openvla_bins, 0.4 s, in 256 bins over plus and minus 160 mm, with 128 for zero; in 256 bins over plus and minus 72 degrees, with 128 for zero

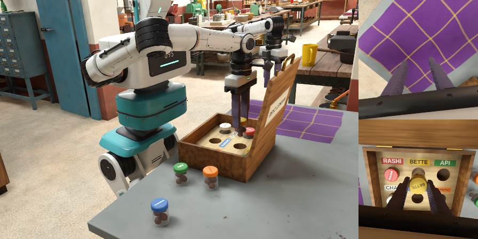R 205 8 1014, 6 92 38, -63 33 -70, 43. L 400 -144 1317, 6 92 38, 37 33 -87, 52. Base. Camera 538, -6 -92 -38

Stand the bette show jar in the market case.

130 156 140 128 128 128 77 128 128 128 128 128 128 103 128 128 128
